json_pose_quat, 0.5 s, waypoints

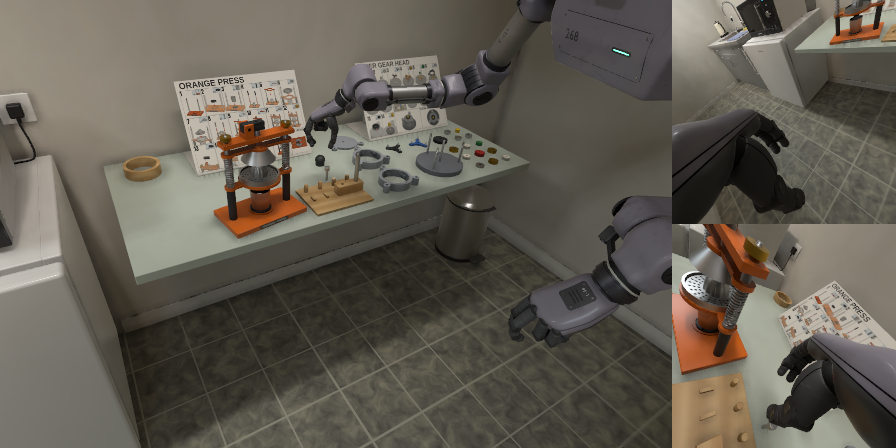R 454 -504 938, 0 0 -100, 90 -44 0, 41, tips 15 19 125, 23 75 125, 5 75 125, -11 40 66, -27 38 59. L 200 256 947, -14 -15 -98, -99 10 12, 59, tips 15 -9 124, 24 -84 125, 5 -84 126, -11 -40 66, -27 -37 60. Base. Camera 654 650 1479, -18 -79 -58, -98 18 6
{"right": {"position": [0.454, -0.504, 0.938], "rotation": [0.002, -0.847, -0.531, 0.001], "gripper": 0.041, "thumb": [0.015, 0.019, 0.125], "index": [0.023, 0.075, 0.125], "middle": [0.005, 0.075, 0.125], "ring": [-0.011, 0.040, 0.066], "little": [-0.027, 0.038, 0.059]}, "left": {"position": [0.200, 0.256, 0.947], "rotation": [0.103, 0.670, -0.735, 0.011], "gripper": 0.059, "thumb": [0.015, -0.009, 0.124], "index": [0.024, -0.084, 0.125], "middle": [0.005, -0.084, 0.126], "ring": [-0.011, -0.040, 0.066], "little": [-0.027, -0.037, 0.060]}, "base": [0.000, 0.000, 0.000]}

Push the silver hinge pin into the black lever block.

{"right": {"position": [0.426, -0.551, 0.861], "rotation": [-0.001, -0.904, -0.427, 0.000], "thumb": [0.015, 0.021, 0.125], "middle": [0.005, 0.074, 0.125], "little": [-0.027, 0.038, 0.060]}, "left": {"thumb": [0.015, -0.010, 0.124], "ring": [-0.012, -0.041, 0.065], "little": [-0.027, -0.037, 0.059]}}
